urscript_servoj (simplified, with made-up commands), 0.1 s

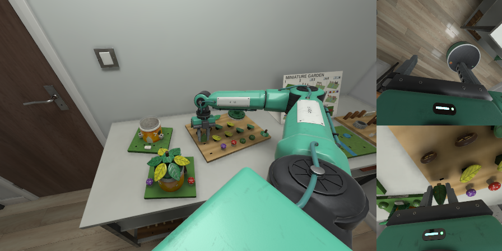R joints 77 74 -90 106 -83 88 -121, 461 -420 59, -26 13 -96, -47 -89 0, 33. L joints 31 114 -19 121 115 -91 21, 359 502 314, 0 0 -100, 0 -100 0, 110. Torso joints 603. Base. Head -38 42. Camera 119 -51 601, 58 -46 -67, -61 -79 0
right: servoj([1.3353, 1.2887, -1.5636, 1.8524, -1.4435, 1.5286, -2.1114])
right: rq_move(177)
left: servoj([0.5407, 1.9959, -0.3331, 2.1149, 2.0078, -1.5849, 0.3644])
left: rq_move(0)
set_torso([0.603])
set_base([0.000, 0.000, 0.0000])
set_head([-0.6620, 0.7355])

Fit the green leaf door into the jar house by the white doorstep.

right: servoj([1.3425, 1.2989, -1.5553, 1.8756, -1.4057, 1.4715, -1.8440])
right: rq_move(200)
left: servoj([0.5408, 1.9956, -0.3342, 2.1151, 2.0071, -1.5841, 0.3644])
set_base([0.000, 0.000, -0.0002])
